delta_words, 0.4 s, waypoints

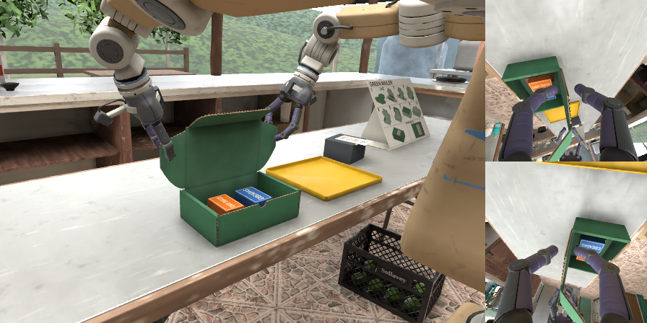R 88 211 862, -45 88 -10, 60 23 -76, 25, tips 0 -21 146, 0 21 146. L -154 210 675, 21 88 42, -59 -23 78, 26, tips 0 22 146, 0 -21 146. Base. Camera 1183, 1 32 95, 100 -4 0

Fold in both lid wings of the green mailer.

R right 0 tipaway 0 close 13t500507500i500493500 L up 1 near 1 close 14t500491500i500506500 B500500500
